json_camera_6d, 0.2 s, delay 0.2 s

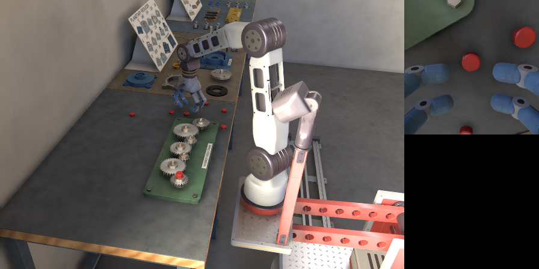R -56 -111 1609, -3 84 55, -82 -34 47, 41, tips 19 -28 130, 18 28 130, -18 28 130, -18 -28 130. Base. Camera 826, 3 -83 -55
{"arm": {"position": [-0.056, -0.111, 1.609], "rotation": [-0.578, 0.431, -0.693, -0.816, -0.337, 0.470], "gripper": 0.041, "thumb": [0.019, -0.028, 0.130], "index": [0.018, 0.028, 0.130], "middle": [-0.018, 0.028, 0.130], "ring": [-0.018, -0.028, 0.130]}, "base": [0.000, 0.000, 0.000]}

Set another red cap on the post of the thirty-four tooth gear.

{"arm": {"position": [-0.056, -0.089, 1.624], "rotation": [-0.577, 0.432, -0.693, -0.816, -0.337, 0.469], "gripper": 0.030, "thumb": [0.019, -0.023, 0.130], "index": [0.018, 0.022, 0.130], "middle": [-0.018, 0.022, 0.130], "ring": [-0.018, -0.022, 0.130]}, "base": [0.000, 0.000, 0.000]}
